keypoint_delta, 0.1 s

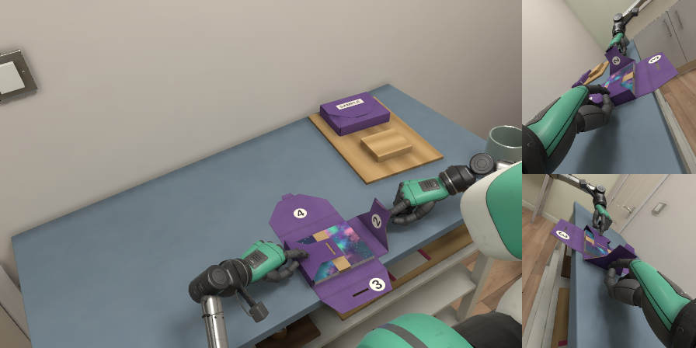R 265 818 729, -38 92 -5, -92 -39 -8, 0, tips 33 78 95, 29 109 122, 5 40 64, -10 38 58, -22 37 54. L -15 815 598, 29 91 29, -65 41 -64, 0, tips 33 -78 94, 29 -110 121, 5 -40 64, -10 -38 59, -22 -37 55. Base. Camera 822, -5 66 75, 100 8 0

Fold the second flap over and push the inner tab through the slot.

R495498498500501501500501501t500500500i499500500m500499500r500500500l500500501 L501504501495503497496503497t500499500i498512503m500501500r500500501l500500500 B500500500
